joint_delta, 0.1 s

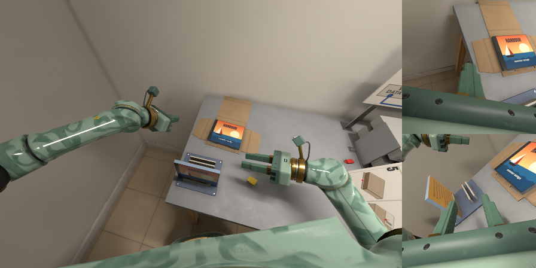R joints -25 29 11 129 -106 64 -58, 336 -194 102, 50 81 -31, 70 -59 -41, 44. L joints 68 35 -81 101 60 -46 -144, 551 28 107, 49 -58 -65, -76 -65 0, 0. Torso joints 340. Base. Head -9 53. Camera 138 -11 547, 59 -9 -80, -15 -99 0

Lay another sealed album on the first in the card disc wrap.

R471482489492564493341503 L500500500500500500500501 B500500500
